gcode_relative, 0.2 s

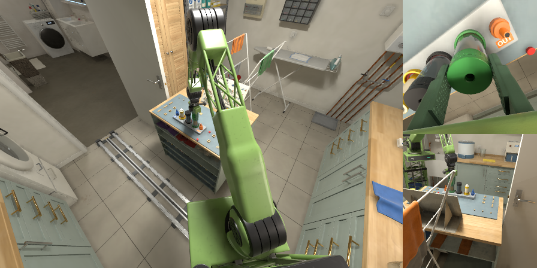R 852 119 969, 0 0 -100, -92 -39 0, 50. Base. Head -8 50. Camera 16 184 1759, 64 -9 -77, -14 -99 0

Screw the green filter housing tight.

G91 G1 X0.0 Y0.0 Z0.0 A0.0 B0.0 C-18.0 S40.8
